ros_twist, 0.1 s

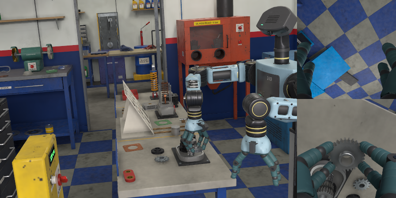R 455 8 919, 1 0 -100, 96 29 1, 37, tips 19 -27 131, 19 27 131, -19 26 131, -19 -26 131. L 413 491 1001, 0 0 -100, -77 64 0, 110, tips 19 63 131, 19 -63 131, -19 -63 131, -19 63 131. Base. Camera 890 1454 1517, -16 -96 -24, -98 18 -7

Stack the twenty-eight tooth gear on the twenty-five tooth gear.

right_twist: {linear: {x: -0.023, y: -0.177, z: 0.154}, angular: {x: 0.02, y: 0.08, z: -0.34}}
right_gripper: {position: 0.022}
right_thumb: {thumb_x: 0.000, thumb_y: 0.000, thumb_z: 0.000}
right_index: {index_x: 0.000, index_y: 0.000, index_z: 0.000}
right_middle: {middle_x: 0.000, middle_y: 0.000, middle_z: 0.000}
right_ring: {ring_x: 0.000, ring_y: 0.000, ring_z: 0.000}
left_twist: {linear: {x: 0.000, y: 0.000, z: 0.000}, angular: {x: 0.00, y: 0.00, z: 0.00}}
left_gripper: {position: 0.110}
left_thumb: {thumb_x: 0.000, thumb_y: 0.000, thumb_z: 0.000}
left_index: {index_x: 0.000, index_y: 0.000, index_z: 0.000}
left_middle: {middle_x: 0.000, middle_y: 0.000, middle_z: 0.000}
left_ring: {ring_x: 0.000, ring_y: 0.000, ring_z: 0.000}
cmd_vel: {linear: {x: 0.000, y: 0.000}, angular: {z: 0.00}}
